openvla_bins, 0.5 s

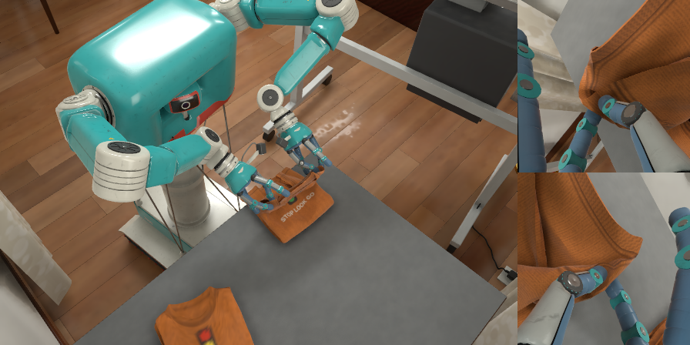R 28 73 1113, 75 64 16, -48 69 -54, 0, tips 0 -5 124, 75 0 122, 0 8 125, -75 0 122. L 149 -12 1169, 56 82 5, -79 56 -26, 0, tips 0 3 124, 83 0 119, 0 -9 126, -75 0 122. Base. Camera 1841, 0 -59 -81

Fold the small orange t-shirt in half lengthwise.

132 126 118 127 130 128 0 128 128 128 128 128 128 128 128 128 128 128 128 132 126 117 128 128 128 0 128 128 128 128 128 128 128 128 128 128 128 128 128 128 128
